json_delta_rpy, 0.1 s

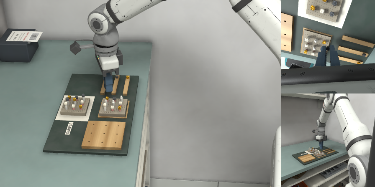R 665 -128 70, 1 0 -100, 53 -85 1, 8. Base. Camera 271 876 815, 23 -78 -58, -96 -27 -2

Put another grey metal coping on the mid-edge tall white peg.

{"arm": {"position": {"x": -0.3, "y": 12.4, "z": -2.3}, "rotation": {"roll": 0.0, "pitch": 0.0, "yaw": -0.2}, "grip": 0.05}}
